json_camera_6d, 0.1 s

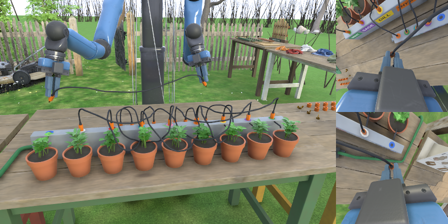R -427 -67 852, -14 98 10, -69 -3 -72, 12. L 164 -148 1067, 22 98 4, -87 17 46, 12. Base. Camera 518, 2 -91 -40
{"right": {"position": [-0.427, -0.067, 0.852], "rotation": [0.707, 0.170, -0.686, -0.692, -0.028, -0.721], "gripper": 0.012}, "left": {"position": [0.164, -0.148, 1.067], "rotation": [-0.440, 0.135, -0.888, -0.872, 0.173, 0.459], "gripper": 0.012}, "base": [0.000, 0.000, 0.000]}

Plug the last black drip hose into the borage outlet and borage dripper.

{"right": {"position": [-0.425, -0.061, 0.839], "rotation": [0.619, 0.067, -0.782, -0.781, -0.045, -0.623], "gripper": 0.000}, "left": {"position": [0.117, -0.143, 1.052], "rotation": [-0.337, 0.046, -0.941, -0.927, 0.161, 0.340], "gripper": 0.000}, "base": [0.000, 0.000, 0.000]}
